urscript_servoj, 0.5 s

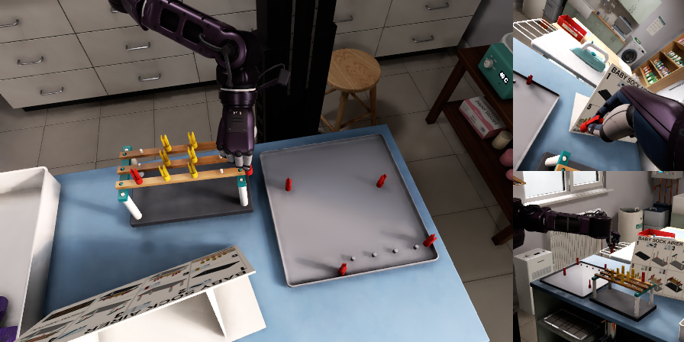R joints 115 93 -123 125 47 -67 71, 415 -395 250, 4 -1 -100, 88 -48 4, 0, tips 13 31 104, 13 47 105, 6 37 54, -8 35 48, -18 35 44. Torso joints 814. Base. Camera 768 -520 809, -50 20 -84, 42 91 -3
servoj([1.9984, 1.6214, -2.1408, 2.1877, 0.8221, -1.1776, 1.2445])
rq_move(255)
set_thumb([0.013, 0.031, 0.104])
set_index([0.013, 0.047, 0.105])
set_middle([0.006, 0.037, 0.054])
set_ring([-0.008, 0.035, 0.048])
set_little([-0.018, 0.035, 0.044])
set_torso([0.814])
set_base([0.000, 0.000, 0.0000])

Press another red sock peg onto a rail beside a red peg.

servoj([1.9677, 1.9997, -1.9031, 2.0220, 1.1045, -1.0573, 0.5406])
set_thumb([0.014, 0.040, 0.102])
set_index([0.014, 0.040, 0.103])
set_middle([0.005, 0.037, 0.054])
set_little([-0.018, 0.034, 0.044])
set_torso([0.812])
set_base([0.000, 0.000, 0.0001])
